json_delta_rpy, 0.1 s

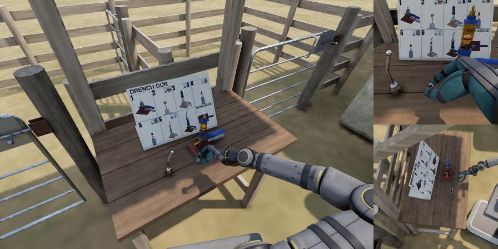R 464 30 91, 1 72 -69, 100 -1 0, 2, tips 12 27 104, 14 48 106, 6 37 59. Base. Camera 21 146 710, 72 -11 -68, -15 -99 0

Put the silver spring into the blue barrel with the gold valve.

{"arm": {"position": {"x": 9.2, "y": -5.4, "z": 19.9}, "rotation": {"roll": 0.1, "pitch": 0.0, "yaw": 0.5}, "grip": 0.00, "thumb": {"thumb_x": 0.8, "thumb_y": -1.0, "thumb_z": 1.1}}}
